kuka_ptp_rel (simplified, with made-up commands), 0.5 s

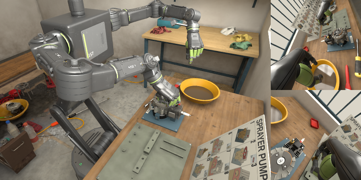R joints 96 29 -105 110 53 -69 84, 495 -46 968, -2 0 -100, 99 14 -2, 2, tips 18 34 106, 18 57 108, 7 44 63, -10 42 56, -22 41 51. L joints 98 66 -94 96 113 -61 -34, 493 273 1046, 0 1 -100, -50 86 1, 19, tips 15 -23 124, 15 -71 126, 6 -43 74, -10 -40 66, -21 -39 60. Torso joints 452. Base. Camera 647 -603 1476, -39 70 -60, 88 47 -2

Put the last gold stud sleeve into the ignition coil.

R: PTP_REL {A1 -1.21, A2 -12.01, A3 1.48, A4 -8.79, A5 1.46, A6 -9.57, A7 12.66}
R: GRIP(0.1)
L: PTP_REL {A1 0.06, A2 -0.08, A3 -0.04, A4 0.18, A5 -0.17, A6 0.07, A7 0.29}
L: GRIP(19.4)
